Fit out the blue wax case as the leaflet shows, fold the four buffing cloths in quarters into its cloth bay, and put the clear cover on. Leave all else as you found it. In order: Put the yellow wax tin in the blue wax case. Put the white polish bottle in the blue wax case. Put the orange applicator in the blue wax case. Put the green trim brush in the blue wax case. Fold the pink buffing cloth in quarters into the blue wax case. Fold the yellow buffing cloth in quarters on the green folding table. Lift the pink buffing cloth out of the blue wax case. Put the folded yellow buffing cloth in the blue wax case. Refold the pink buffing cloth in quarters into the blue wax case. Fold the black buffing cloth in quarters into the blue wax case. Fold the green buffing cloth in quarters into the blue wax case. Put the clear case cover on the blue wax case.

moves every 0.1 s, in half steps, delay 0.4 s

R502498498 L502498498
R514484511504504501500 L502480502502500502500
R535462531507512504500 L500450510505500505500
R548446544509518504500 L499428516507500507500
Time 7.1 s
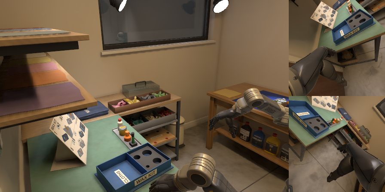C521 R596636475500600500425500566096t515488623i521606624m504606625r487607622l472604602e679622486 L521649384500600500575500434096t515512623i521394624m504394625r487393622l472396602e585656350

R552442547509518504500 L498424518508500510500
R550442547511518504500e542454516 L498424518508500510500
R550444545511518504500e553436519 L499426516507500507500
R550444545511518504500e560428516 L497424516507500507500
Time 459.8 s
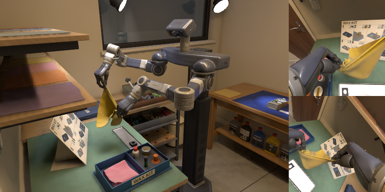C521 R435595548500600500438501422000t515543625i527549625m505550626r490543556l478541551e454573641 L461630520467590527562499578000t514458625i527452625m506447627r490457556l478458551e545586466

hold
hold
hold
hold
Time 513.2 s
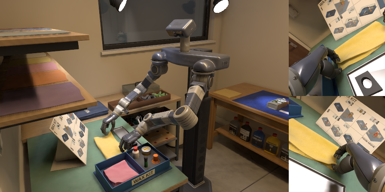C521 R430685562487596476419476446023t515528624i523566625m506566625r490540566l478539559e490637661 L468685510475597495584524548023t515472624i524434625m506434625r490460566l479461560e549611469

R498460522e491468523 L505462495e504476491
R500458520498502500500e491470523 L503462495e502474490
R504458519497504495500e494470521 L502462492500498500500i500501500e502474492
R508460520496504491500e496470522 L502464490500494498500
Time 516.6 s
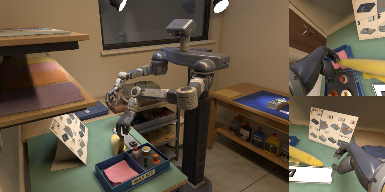C521 R438643588514587452404500472023t515528624i523566625m506566625r490540566l478539559e498605687 L469647492500600500562500578016t515468624i524438626m506437625r490460566l479461560e548585465

L498500508t500496500i500506500m500505500
L498500508t500496500i500506499m500504500
Lt500496500i500503499m500505500
Lt500495500m500505500
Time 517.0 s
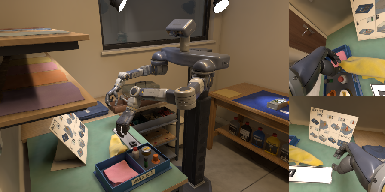C521 R438643588514587452404500472023t515528624i523566625m506566625r490540566l478539559e498605687 L468647494500600500563500578006t515464624i524445626m506442625r490460566l479461560e546585466

Lt500497499i499501500m500501500
Lt500493497i498504499m500502498r500500498l500500498
Lt501488495i498507498m500505497r500500497l500500497
Rt500497500i500503500m500503500 L502498500t501491497i499505498m500504498r500500497l501500497
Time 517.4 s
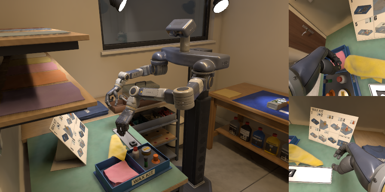C521 R438643588514587452404500472023t515528624i523566625m506566625r490540566l478539559e498605687 L467647495500600500563500578000t515460625i524450625m506447625r490460566l479461560e545585467

R502498498498500500500t500493500i500506500m500506500 L501492504500504500500t501498499i500502499m500501500r500500497l501499497
R502496498496500499500 L498484512500510500500r500500497
R502496498496500499500 L493472517500516500500l500499498
R503496496494500499500 L489464524500522500500r500499498e498478502
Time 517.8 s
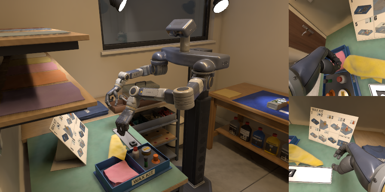C521 R438643588514587452404500472023t515528624i523566625m506566625r490540566l478539559e498605687 L467647495500600500562500578000t515457623i524450625m507449624r490460564l479461557e545585467

R501496494494500499500 L488460528500526500500e497472504
R501496494494500499500 L488458528500526500500
R501494494492500498500 L489458526500524500500
R502494492490500498500 L487458526500524502500
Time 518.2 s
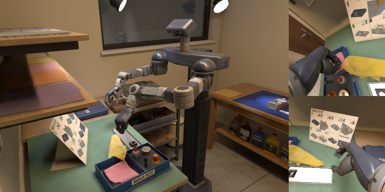C521 R438643587515585450404500472035t515522624i523572625m506572625r490540566l478539559e499606687 L466643498500600500569500572000t515458623i524450625m506449624r490460561l479460555e545582467

R504496493490500498500 L487458526500526502500
R504496493491500496500e503504496 L489458526502526500500
R502494492491500496500 L489458522502524500500r500499500
R502494492492500498500 L490460518500524500500
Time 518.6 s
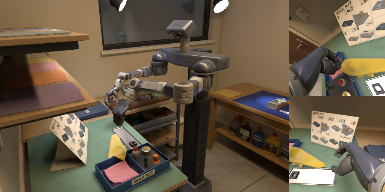C521 R438642586516582445404500472035t515521624i523572625m506572625r490540566l478539559e499608687 L462634504500600500582500558000t515458623i524450625m506449624r490459560l479460554e544578468

R502496492492500498500 L493458517500524500500
R502494492490500498500 L495452513500526500500
R502494492490500498500 L496450509500526500500e506484499
R504494493490500498500 L496450507500524502500e506484499
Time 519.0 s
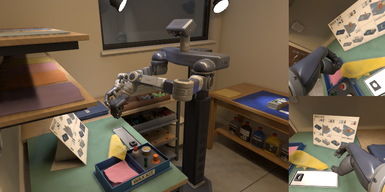C521 R438641584518578440404500472035t515521624i523572625m506572625r490540566l478539559e500610686 L459625510500600500591500541000t515458623i524450625m506449624r490459560l479460554e544575468

R504494493490500498500 L496450507502524502500e504488501
R502496492491500496500 L497448505502526500500
R501496494493500496500 L499448506500526500500
R504496493492500498500 L499450506500524500500
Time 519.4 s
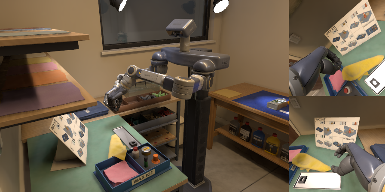C521 R438640582519573434404500472035t515521624i523572625m506572625r490540566l478539559e501613685 L457615512500600500597500523000t515458623i524450625m506449624r490459560l479460554e544572468

R503496495 L499450506500524500500
R503496496496500499500 L497450505500526500500
R503496496494500499500 L499458504500522500500e493488507
R501496496 L500470502500514500500
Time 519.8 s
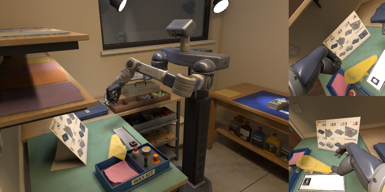C521 R438639580521568430404500471035t515521624i523572625m506572625r490540566l478539559e502616684 L456604514500600500600500504000t515458623i524450625m506449624r490459560l479460554e544570469

R503498496498500500500 L502484502
R502498498 L504494501502502500500
hold
hold
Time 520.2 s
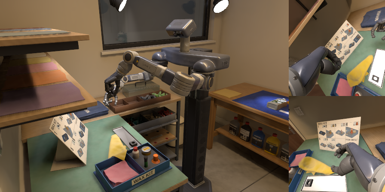C521 R438638579522565427404500472035t515521624i523572625m506572625r490540566l478539559e503617684 L455594515500600500599500486000t515458623i524450625m506449624r490459560l479460554e543568470

hold
hold
hold
hold
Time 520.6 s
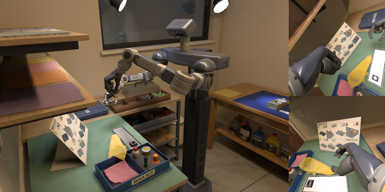C521 R438638579522565427404500472035t515521624i523572625m506572625r490540566l478539559e502617684 L455593515500600501599500485000t515458623i524450625m506449624r490459560l479460554e543568470

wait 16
L503516495500494500500t500497500
L507534487500488500500t500501500i500498500m500496500r500500501l500500501
L510552480500480500500t500511501i501488501m500487501r499500502l500501503
L511564474500474502500t500520501i501481501m500483501r499499503l500501504e519518485
L512570472500474502500t500519501i500484501m500482501r499500503l500501504e519520485
L512570472500474500500t500512500i499487499m500489500r500500502l500500502e514520489
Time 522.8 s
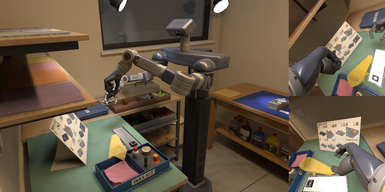C521 R438638579522565427404500472035t515521624i523572625m506572625r490540566l478539559e502617684 L455597514500600501599500489000t515458624i524449625m506448624r490459560l479460555e544569469

L509572473500474500500l500500501e512520490
L509572473500474502500r500501501e507522493
L511570474498472502500e505530493
L511570474500472500500r500501501e503532495
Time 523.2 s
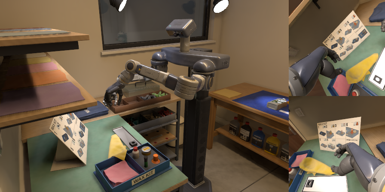C521 R438638579522565427404500472035t515521624i523572625m506572625r490540566l478539559e502617684 L457612508500600500600500509034t515478625i524431626m507428625r490458564l478461559e548573466

L511572474500474500500r500501501e503528496
L510572471500474502500e500532498
L510570471500472502500e498534500
L511570474500472500500e495534503
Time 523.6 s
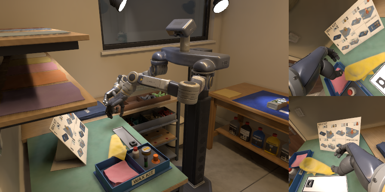C521 R438638579522565427404500472035t515521624i523572625m506572625r490540566l478539559e503617684 L459630502499600500595501532038t515479625i524427625m507427625r490460565l478461559e550579464

L511572476498474500500e493538505
L511570478498476502500e495538505
L510572480500484500500e499538504
L509572484500494500500e504536503
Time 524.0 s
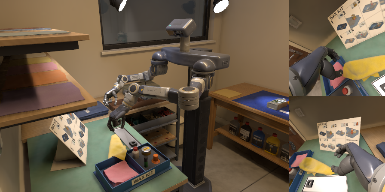C521 R438639579522565427404500472035t515521624i523572625m506572625r490540566l478539559e502617684 L460644496499600500588501548038t515480625i524427625m507427625r490460566l478461559e550587464

L509572485e505538503
L511572488e507540504
L508558491e503530505
L505540497
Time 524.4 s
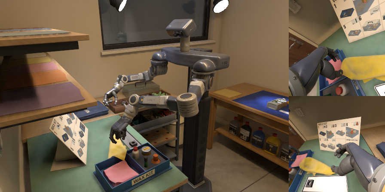C521 R438638579522565427404500472035t515521624i523572625m506572625r490540566l478539559e502617684 L462660492499600499581501558038t515480625i524427625m507427625r490460566l478461559e550595465

L502520500
hold
hold
hold
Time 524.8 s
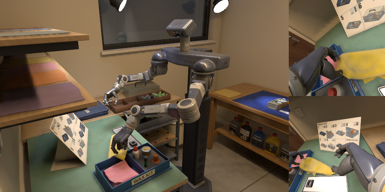C521 R438638579522565427404500472035t515521624i523572625m506572625r490540566l478539559e502617684 L463673490499600499581502558038t515480625i524427625m507427625r490460566l478461559e551601466

L502500500
L502504500
L502506500
L502504498
L504504499
L504504499
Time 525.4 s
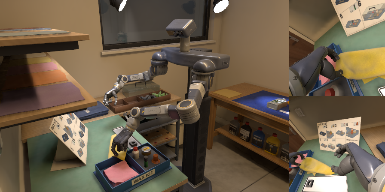C521 R438638579522565427404500472035t515521624i523572625m506572625r490540566l478539559e502617684 L463674490498600499581502558038t515480625i524427625m507427625r490460566l478461559e551602466

hold
hold
hold
Lt500501500
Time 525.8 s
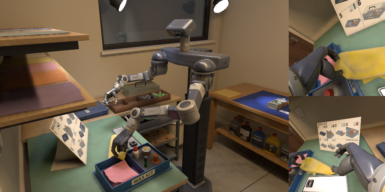C521 R438638579522565427404500472035t515521624i523572625m506572625r490540566l478539559e502617684 L463675490498600499581502558038t515479624i524427625m507427625r490460566l478461559e551603466

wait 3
Lt500499500i500501500m500502500
Lt500495500i500504500m500505500
hold
Li500504500m500505500
Lt500496500i500504500m500505500
Lt500496500i500504500m500505500
